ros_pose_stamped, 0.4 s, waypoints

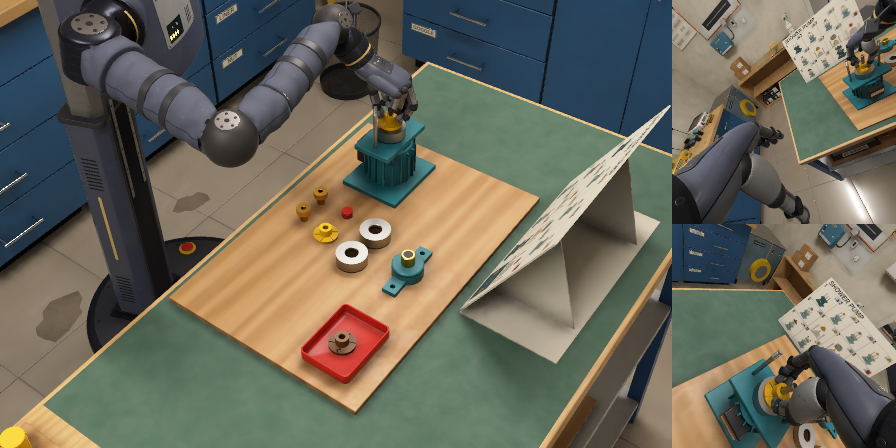R 563 -27 174, 0 0 -100, 100 9 0, 19, tips 15 29 124, 24 61 125, 6 64 125, -10 43 56, -22 42 51. L 392 328 331, 0 0 -100, -99 17 0, 96, tips 15 12 123, 21 -106 124, 4 -106 125, -13 -107 122, -28 -104 102. Base. Camera 908 -1399 1261, -23 68 -70, 96 29 -3
right_pose: {position: {x: 0.5632, y: -0.0272, z: 0.1739}, orientation: {x: 0.675, y: 0.738, z: 0.000, w: 0.001}}
right_gripper: {position: 0.0192}
right_thumb: {thumb_x: 0.0149, thumb_y: 0.0285, thumb_z: 0.1244}
right_index: {index_x: 0.0237, index_y: 0.0611, index_z: 0.1249}
right_middle: {middle_x: 0.0062, middle_y: 0.0644, middle_z: 0.1254}
right_ring: {ring_x: -0.0103, ring_y: 0.0429, ring_z: 0.0560}
right_little: {little_x: -0.0220, little_y: 0.0418, little_z: 0.0508}
left_pose: {position: {x: 0.3922, y: 0.3280, z: 0.3309}, orientation: {x: 0.644, y: -0.765, z: -0.002, w: 0.001}}
left_gripper: {position: 0.0960}
left_thumb: {thumb_x: 0.0151, thumb_y: 0.0120, thumb_z: 0.1231}
left_index: {index_x: 0.0211, index_y: -0.1057, index_z: 0.1242}
left_middle: {middle_x: 0.0040, middle_y: -0.1062, middle_z: 0.1253}
left_ring: {ring_x: -0.0125, ring_y: -0.1069, ring_z: 0.1215}
left_little: {little_x: -0.0281, little_y: -0.1044, little_z: 0.1022}
base: {forward: 0.0000, left: 0.0000, turn_left: 0.000}

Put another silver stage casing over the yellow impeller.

right_pose: {position: {x: 0.5628, y: -0.0292, z: 0.2308}, orientation: {x: 0.675, y: 0.738, z: -0.001, w: -0.002}}
right_gripper: {position: 0.0315}
right_thumb: {thumb_x: 0.0149, thumb_y: 0.0240, thumb_z: 0.1244}
right_index: {index_x: 0.0237, index_y: 0.0695, index_z: 0.1248}
right_middle: {middle_x: 0.0063, middle_y: 0.0705, middle_z: 0.1254}
right_ring: {ring_x: -0.0102, ring_y: 0.0416, ring_z: 0.0619}
right_little: {little_x: -0.0214, little_y: 0.0400, little_z: 0.0558}
left_pose: {position: {x: 0.3925, y: 0.3281, z: 0.3308}, orientation: {x: 0.644, y: -0.765, z: -0.002, w: 0.001}}
base: {forward: 0.0001, left: 0.0000, turn_left: -0.001}
